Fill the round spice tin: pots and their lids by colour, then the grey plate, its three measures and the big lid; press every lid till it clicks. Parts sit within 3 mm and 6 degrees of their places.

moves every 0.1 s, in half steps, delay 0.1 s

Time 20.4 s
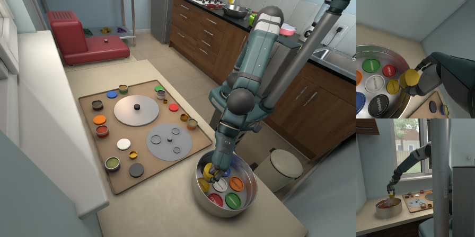C545 R546626315495600502468500405033t515514624i515579625m506545563e587540417

R498536501499498503500
R496574501500496504500
R497588503
R497578503
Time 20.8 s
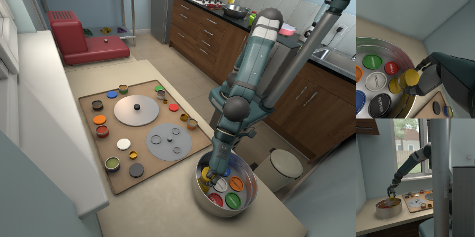C545 R545635315493600502469500405033t515514624i515579625m506545563e586541415

R499560503
R498548501
R500532500
R501520502
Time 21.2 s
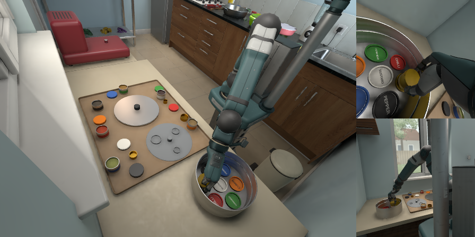C545 R545647315493600502469500405033t515513624i515578625m506545563e583544409

hold
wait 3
Rt501507500i500493500
Rt500501500i500500501
Rt500498500i500502500
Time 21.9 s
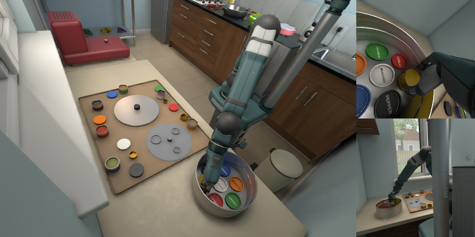C545 R545649315493600502469500405034t515513624i515578625m506545563e583544408

R500500500t500496500i500504500
hold
R500498500
R500488500m500499505
R500476500t500501500i500501500m500498507
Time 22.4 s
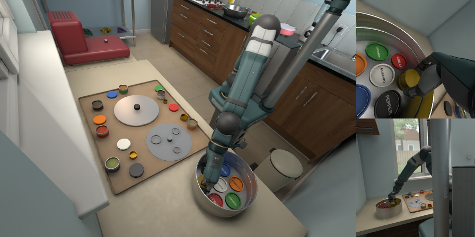C545 R545649315493600502469500405040t515509624i515583626m506545563e583544408

R500460500t500501500m500499509
R498448501
R494434502500502500500m500500504
R486426503500504500500m500500503
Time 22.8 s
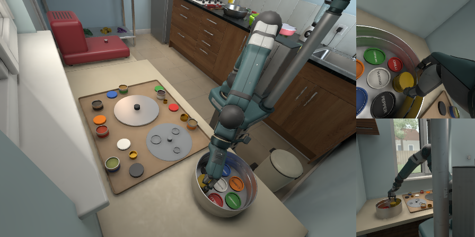C545 R545641315493600502469499405039t515510624i515583626m506543571e584542412

R462430506499510498500
R434444512501516497500
R412474516501520497500
R400500518499522496500
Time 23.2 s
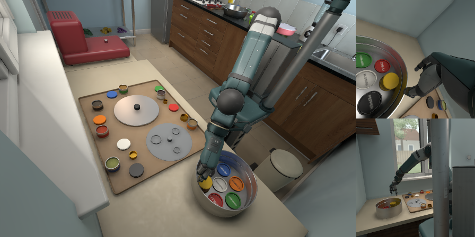C545 R536627317494600502462500408039t515510624i515584626m506543574e584540416

R396520520497524497500
R396528520497524499500
R398532519499522498500
R396534520499520498500
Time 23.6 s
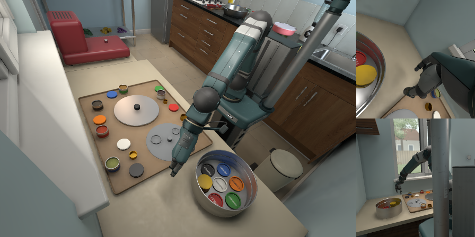C545 R516631320497600502447500415039t515510624i515584626m506543574e577543413

R399534521497520499500
R399532521497520499500
R399534521497520499500
R403536519497518499500
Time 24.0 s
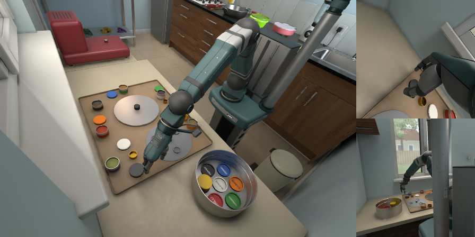C545 R496638324499600501435500424039t515510624i515584626m506543574e567549409

R421538517497514499500
R445536514497510499500
R471522509498506501500
R489508504
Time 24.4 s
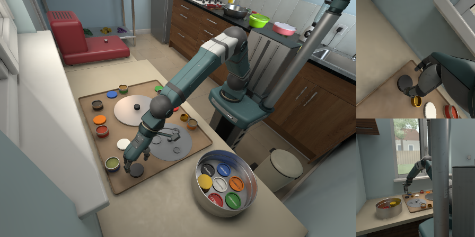C545 R482645327500600500428500430039t515510624i515584626m506543574e558556406

hold
hold
R498518501t500498500i500502500
R500536500
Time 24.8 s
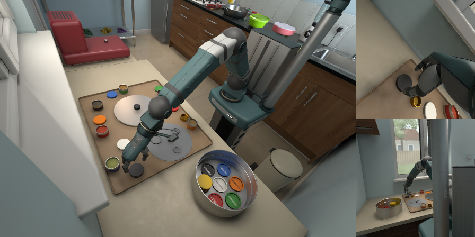C545 R481646327500600500428500431039t515510624i515584626m506543574e557557406

R500548500
R500542500
R501532502
R500520500
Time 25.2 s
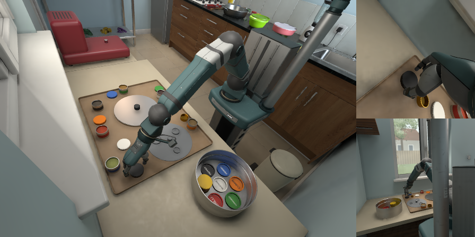C545 R481654327500600500428500431041t515508624i515585626m506543574e555560404

R500510500
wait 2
R500500500t500505500i500497500
R500502500
Rt500505500i500497500
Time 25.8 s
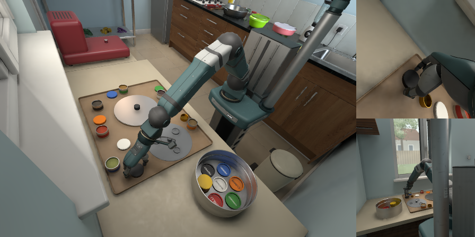C545 R481656327500600500428500431040t515509624i515585626m506543574e554561403

Rt500504500i500496500
Rt500504500i500496500
Ri500496500
hold
R499494503t501508499i501492499m500500497
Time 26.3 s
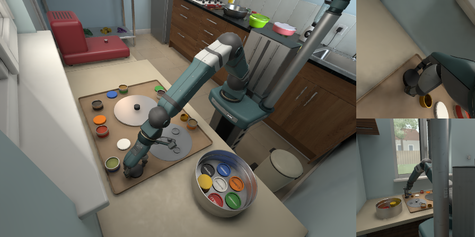C545 R481657327500600500428500431034t515513624i515581626m506543574e554561403

R495466508500502500500t501512499i501488499
R484436521500504500500m500500497
R467428544500510500500t501514498i501486498m500500497
R450438566502514499500m500500497
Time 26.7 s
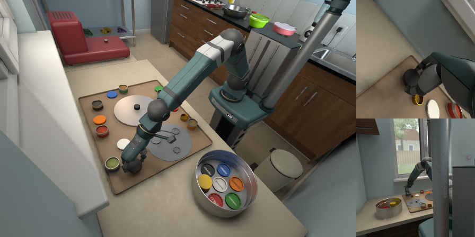C545 R479648330500600500427499432032t515515624i515580626m506543571e556558405

R436458581502518499500m500500497
R432474587500518500500m500500497
R430488592500520500500
R429494595500520500500m500500497
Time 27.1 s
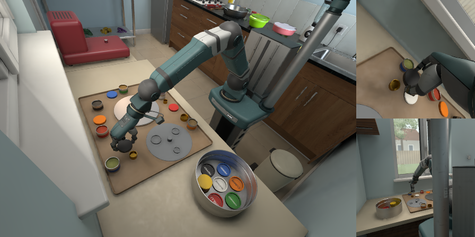C545 R466640346500600500419500442032t515515624i515580625m506543567e554555413

R427496596500520500500
R429494595500520500500m500500497
R428494593500518500500
R428494593501518502500
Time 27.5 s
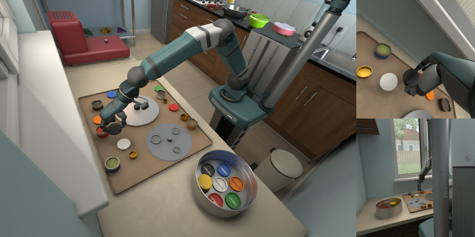C545 R452639365500600500411500454032t515515624i515580625m506543564e550555419

R429496595501518502500m500501499
R429494595500518500500
R429494595500518500500
R429494595500518500500
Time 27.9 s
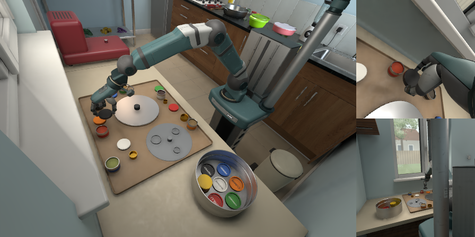C545 R437638383500600500406500466032t515515624i515580625m506544563e543558425

R431496594501518502500
R432500592501516502500
R441508577501514502500
R456514559500510500500
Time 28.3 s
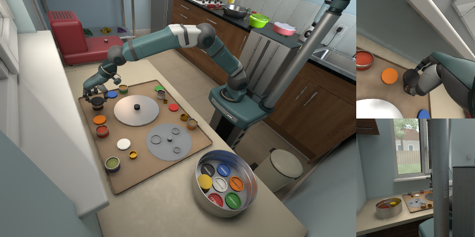C545 R424638402500600500403500477032t515515624i515580625m506544563e536564431

R477512534
hold
R499500503
hold
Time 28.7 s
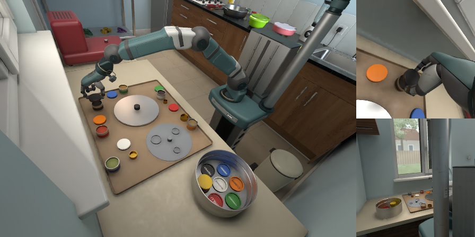C545 R419640408500600500402500481032t515515624i515580625m506544563e532568433

R500500500500500500500
R501504502
R503518501
R503534501498502501500
R502538499
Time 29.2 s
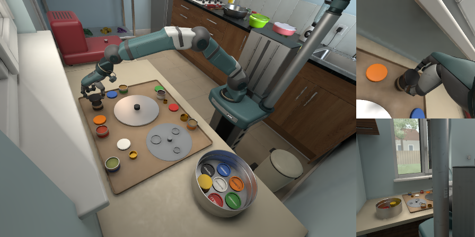C545 R419640408500600500402500481032t515515624i515580625m506544563e532569433

R502532499
R500526500
R500518500
hold
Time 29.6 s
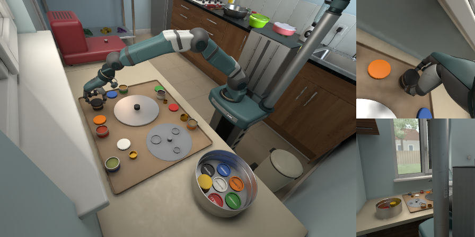C545 R420647408500600499402499482032t515515624i515580625m506544563e531570433

R500502500
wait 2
Rt500507499i501493499
R500500500t500501500i500500501
Rt500498500i500502500
R500496500t500496500i500504500
R500482500t500494500i500505499m500499503
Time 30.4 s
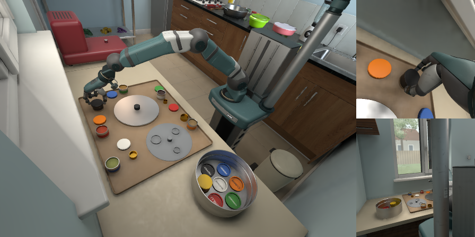C545 R420649408499600499402499482034t515514624i515581626m506544563e530570433

R503466501i500505500m500500506
R518462504502500493500t500497500i500502500m500499508
R534472506503498486500m500500506
R541488506503498486500m500500505
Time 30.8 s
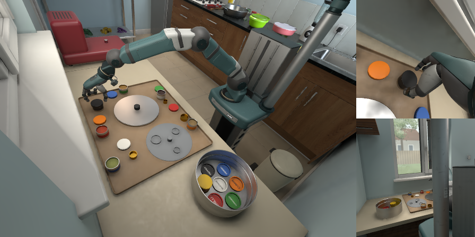C545 R421644408501600500402501482042t515508624i515586625m506544568e532568433

R539502507503500486500m500500503
R525514504
R509524501500500496500m500500501
R500528500m500500501
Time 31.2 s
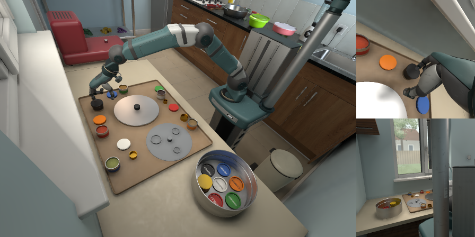C545 R429643409510600502402510481042t515508624i515586625m506543573e535565434

R500530500
R501536502
R501538502
R503538501
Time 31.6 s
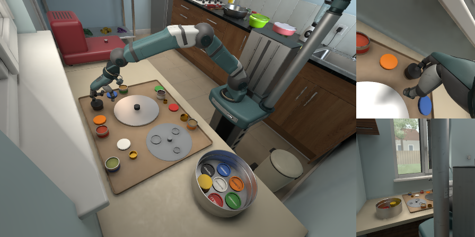C545 R428645409507600501402507481041t515508624i515584625m506543574e534565434

R503532501i500503501
R503508503i500504501
R501484502
R491476499500500496500i500504501
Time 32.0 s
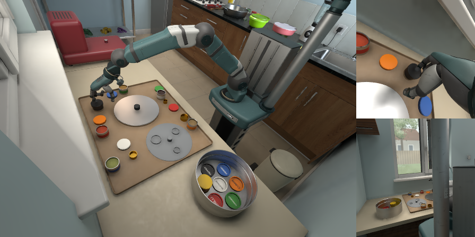C545 R429645409507600501402507481041t515508624i515584625m506543574e535564434

R478474498500500504500i500501500
R461488493500498511500i500499500
R452502490499498513500
R465518492498500511500
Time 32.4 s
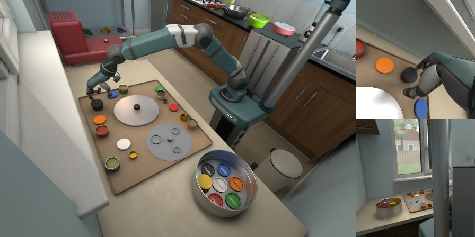C545 R424641408505600501402505481042t515508624i515587626m506543574e533566434

R484528497i500499500
R498534501
R498534501
R500524500
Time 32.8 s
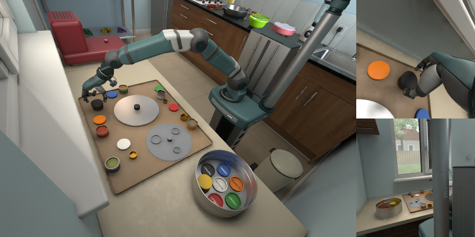C545 R419646408500600500402500481042t515508624i515586626m506543574e531570433

hold
hold
hold
R500498500t500505500i500496500
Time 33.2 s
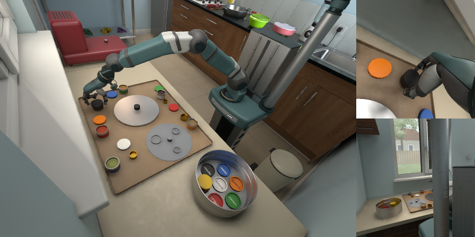C545 R419649408500600500402500481042t515508624i515586626m506543574e530571433

hold
Rt500505500i500496500
Rt500504500i500496500
Rt500504500i500495500
Rt500499500i500495500
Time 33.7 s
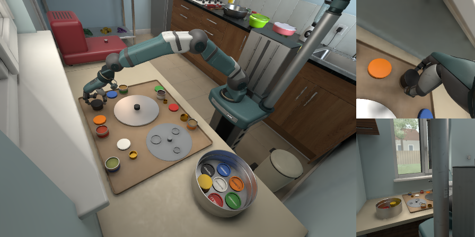C545 R419649408500600500402500481034t515513624i515581626m506543574e530571433

Rt500503500
R502494499t500509499i501492499m500500497
R514468491500498500500t501515498i502489498
R531442480502494499500m500500497
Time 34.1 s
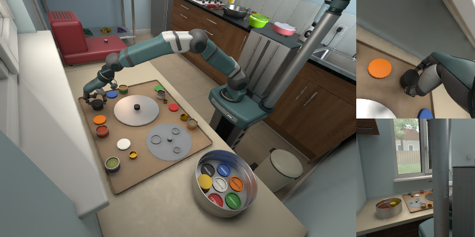C545 R420648407500600500402500481033t515513624i515579626m506543573e530571433

R557436464503490497500t501515498i501486498m500500497
R578450452505486496500t501514499m500500497
R592466442505482496500m500500497
R597478440505480496500m500500497
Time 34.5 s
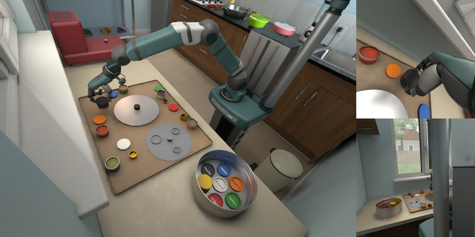C545 R432637400501600502404502473032t515514624i515579625m506543569e539561431

R598484438504480494500
R600488437506478493500m500500497
R600488435507478495500
R600488435505476496500m500500497
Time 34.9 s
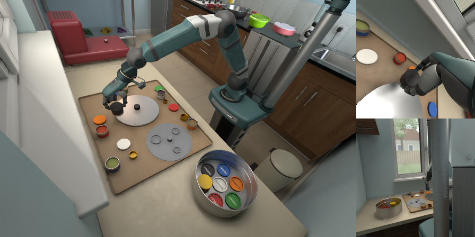C545 R452634388504600507409506459032t515514624i515579625m506543566e551550429

R598488436505476496500
R600488435505476496500
R601488434505474496500m500501499
R601486434507472497500
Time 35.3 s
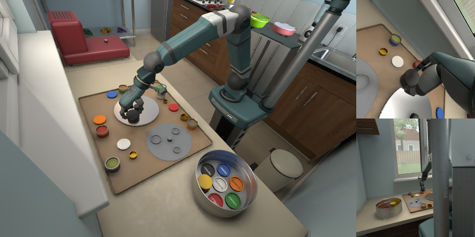C545 R472632375504599511418509444032t515514624i515579625m506543563e563544428

R600488435507472497500
R601488434506470498500
R601488434506470498500
R601486434506470498500
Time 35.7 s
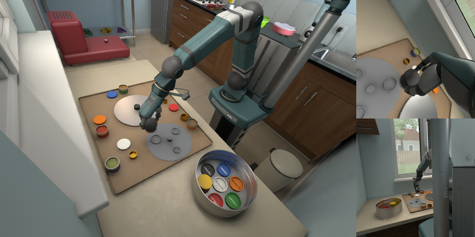C545 R492629363502599516431513429032t515514624i515579625m506544563e573540427

R601488434507468497500
R603488434507466497500
R603488434506466500500
R605488433506466500500
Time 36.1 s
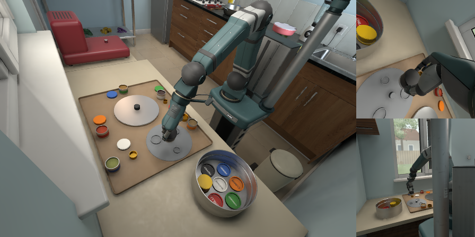C545 R510627352499598521447517417032t515514624i515579625m506544563e580538426

R603488434506466500500
R603488434506464500500
R606488435504464500500
R608488436505464502500
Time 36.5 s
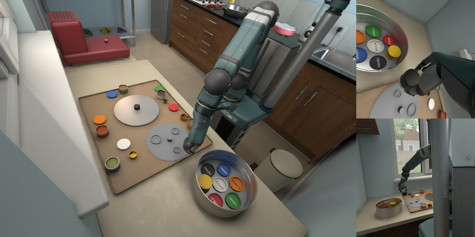C545 R532625338492597524472521406032t515514624i515579625m506544563e585538425

R606490435505464502500
R602494436505464502500
R589502447505470502500
R571508463503478501500
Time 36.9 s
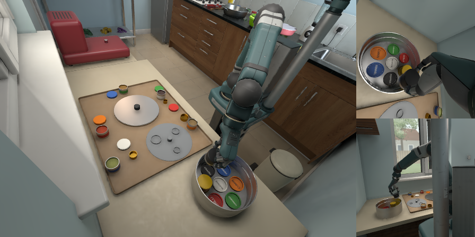C545 R550623327485596525493524403032t515514624i515579625m506544563e588538420

R541508478502488499500
R517504489500494500500
hold
hold
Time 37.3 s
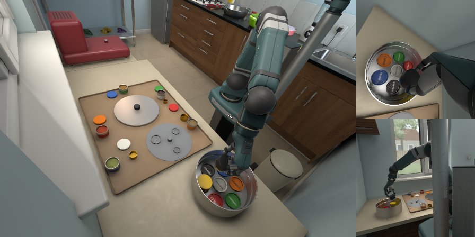C545 R559624322481595525504526403032t515514624i515579625m506544563e590539417

hold
hold
hold
R492538512500502500500
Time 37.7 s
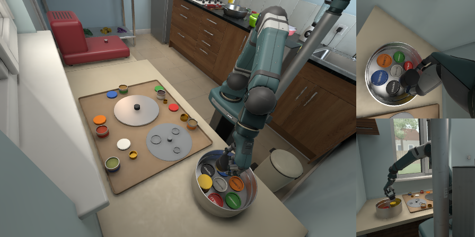C545 R559624322482595524504526403032t515514624i515579625m506544563e590539417

R485576523
R482590526500504500500
R484576521500504500500
R487558518500504500500
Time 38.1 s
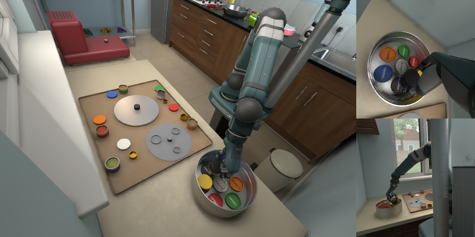C545 R556638326482595525502526403032t515514624i515579625m506544563e589540415

R490546512
R493530509500502500500
R496518506
hold
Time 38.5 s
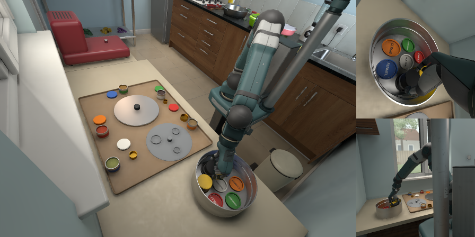C545 R555646329482595525500526403033t515514624i515578625m506544563e587541413

hold
hold
hold
Rt501508499i501494499
Rt500501500i500500501
